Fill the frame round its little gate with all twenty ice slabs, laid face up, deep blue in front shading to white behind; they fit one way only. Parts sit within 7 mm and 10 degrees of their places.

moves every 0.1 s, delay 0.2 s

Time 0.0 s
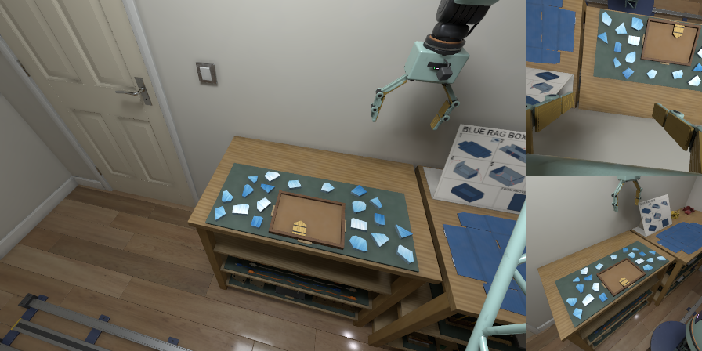C548 R621617416500600500403500525176e588471321

hold
R500502500
R500508500e500508500
R500517500e500517500
R500524500e500523501
R500526500e501523502
R500525500e500522501
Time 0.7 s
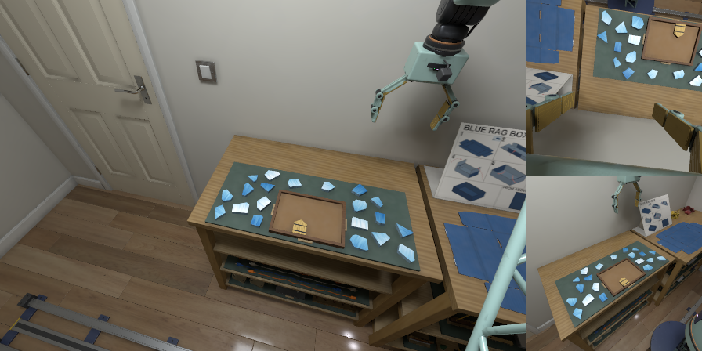C548 R621618416500600500403500525176e588471321

R500522500e500522500
R500521500e500522500
R500520500e500521499
R500522500e500522500
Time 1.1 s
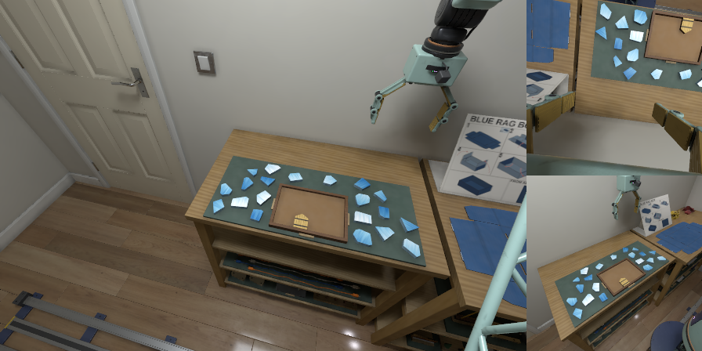C548 R621618416500600500403500525176e588473321

R500520500e500521499
R500514500e499519497
R500506500
hold
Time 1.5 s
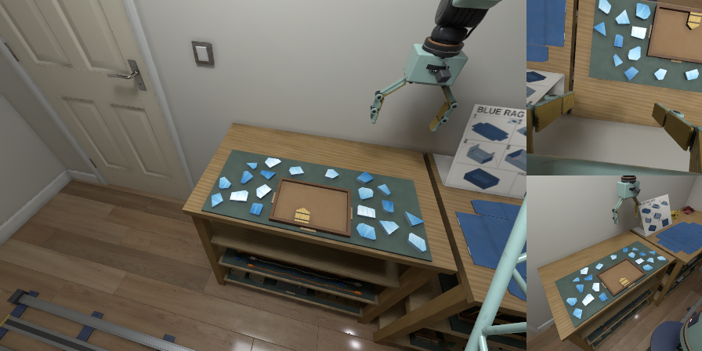C548 R621618416500600500403500525176e588472321

hold
hold
hold
R496502492
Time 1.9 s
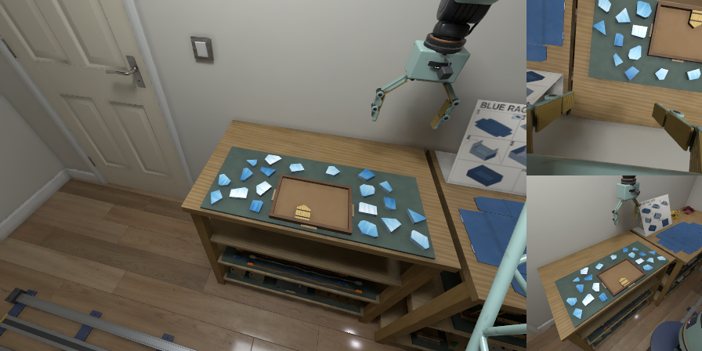C548 R621616416500600500403500525176e588471320

R492504481
R485507464
R479509451
R475510443
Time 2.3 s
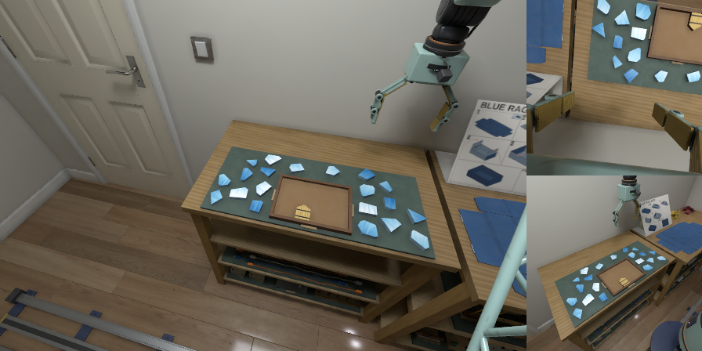C548 R618618411500600500403500525176e586467316

R474510441
R475511441
R475510441
R477509447
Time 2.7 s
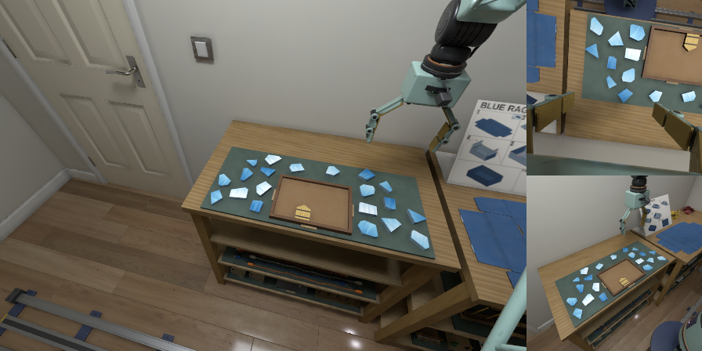C548 R608623388501600502403500525176e580458301

R481508454
R487507467
R492504480
R496502492
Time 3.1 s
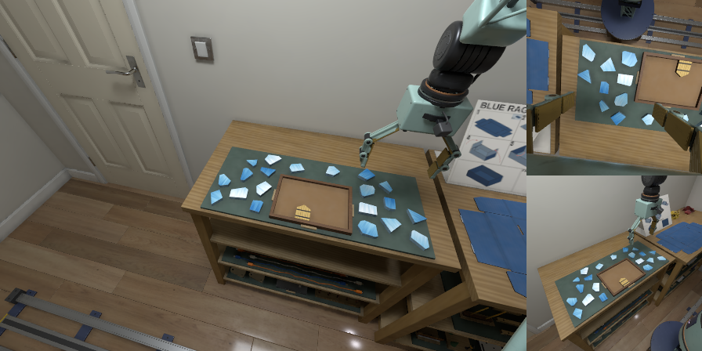C548 R599626366501600502403500525176e576452291

R499500498
hold
hold
hold
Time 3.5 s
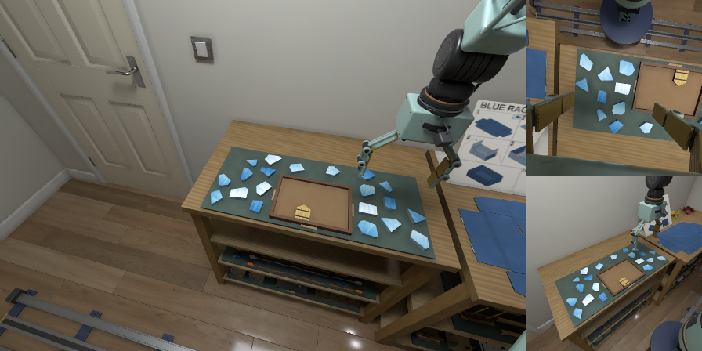C548 R598627363500600501403500525176e576452290

hold
hold
hold
hold
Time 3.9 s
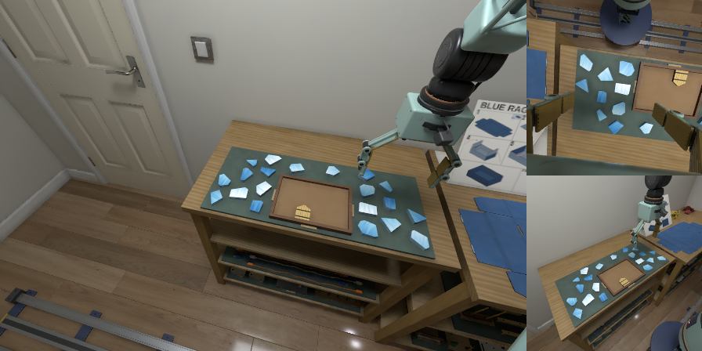C548 R598627363500600500403500525176e576452290

R490500502
R478500506
R459500510
R445500514
R436500516
